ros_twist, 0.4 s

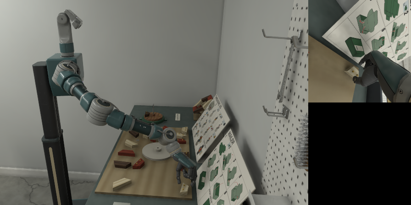R 627 -540 916, -13 -34 -93, 92 -38 1, 26, tips 15 18 125, 15 75 125, 7 43 74, -10 40 66, -22 39 59. Base. Camera 384 -1455 1648, 10 93 -35, 99 -11 0

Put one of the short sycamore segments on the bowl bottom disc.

twist: {linear: {x: -0.004, y: 0.003, z: -0.040}, angular: {x: 0.00, y: 0.00, z: 0.00}}
gripper: {position: 0.017}
thumb: {thumb_x: 0.000, thumb_y: 0.017, thumb_z: 0.000}
index: {index_x: 0.000, index_y: -0.016, index_z: 0.000}
middle: {middle_x: 0.000, middle_y: 0.000, middle_z: 0.000}
ring: {ring_x: 0.000, ring_y: 0.000, ring_z: 0.000}
little: {little_x: 0.000, little_y: 0.000, little_z: 0.000}
cmd_vel: {linear: {x: 0.000, y: 0.000}, angular: {z: 0.000}}
